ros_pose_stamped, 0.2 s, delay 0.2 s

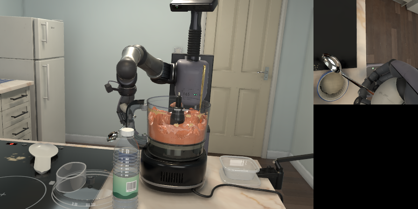R 609 -220 106, 32 40 -86, -71 -50 -50, 0, tips 15 31 90, 16 43 91, 6 38 55, -8 35 48. Camera 1597 -39 408, -97 -9 -21, -10 99 5
pose: {position: {x: 0.6086, y: -0.2201, z: 0.1061}, orientation: {x: -0.864, y: 0.427, z: -0.058, w: 0.260}}
gripper: {position: 0.0000}
thumb: {thumb_x: 0.0148, thumb_y: 0.0314, thumb_z: 0.0901}
index: {index_x: 0.0160, index_y: 0.0432, index_z: 0.0910}
middle: {middle_x: 0.0057, middle_y: 0.0375, middle_z: 0.0546}
ring: {ring_x: -0.0085, ring_y: 0.0351, ring_z: 0.0482}

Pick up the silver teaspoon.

pose: {position: {x: 0.5980, y: -0.1895, z: 0.1172}, orientation: {x: -0.782, y: 0.535, z: -0.005, w: 0.319}}
thumb: {thumb_x: 0.0150, thumb_y: 0.0338, thumb_z: 0.0884}
index: {index_x: 0.0164, index_y: 0.0414, index_z: 0.0892}
middle: {middle_x: 0.0057, middle_y: 0.0376, middle_z: 0.0547}
ring: {ring_x: -0.0084, ring_y: 0.0349, ring_z: 0.0485}
